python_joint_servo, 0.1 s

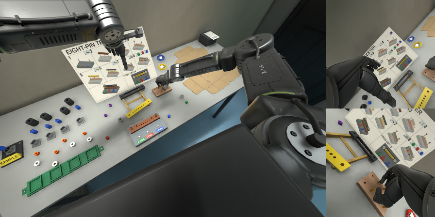R joints 85 46 -122 89 51 -23 52, 573 -218 856, 0 0 -100, 92 39 0, 6, tips 15 26 90, 15 53 92, 6 37 62, -8 33 55, -18 33 50. L joints 111 10 -106 89 74 -71 84, 567 -47 1121, 0 0 -100, -100 0 0, 81, tips 13 10 103, 18 -89 104, 3 -90 105, -11 -90 102, -24 -88 86. Torso joints 780. Base. Camera 117 -29 1434, 47 -21 -86, -40 -92 0
right.servo_j([1.486, 0.801, -2.132, 1.554, 0.889, -0.408, 0.901])
right.gripper.move(0.006)
right.move_thumb(0.015, 0.026, 0.090)
right.move_index(0.015, 0.053, 0.092)
right.move_middle(0.006, 0.037, 0.062)
right.move_ring(-0.008, 0.033, 0.055)
right.move_little(-0.018, 0.033, 0.050)
left.servo_j([1.946, 0.172, -1.856, 1.548, 1.296, -1.245, 1.461])
left.gripper.move(0.081)
left.move_thumb(0.013, 0.010, 0.103)
left.move_index(0.018, -0.089, 0.104)
left.move_middle(0.003, -0.090, 0.105)
left.move_ring(-0.011, -0.090, 0.102)
left.move_little(-0.024, -0.088, 0.086)
torso.move(0.780)
base.move(0.000, 0.000, 0.000)

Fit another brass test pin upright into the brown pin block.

right.servo_j([1.431, 0.787, -2.110, 1.519, 0.842, -0.397, 0.928])
right.move_thumb(0.014, 0.026, 0.090)
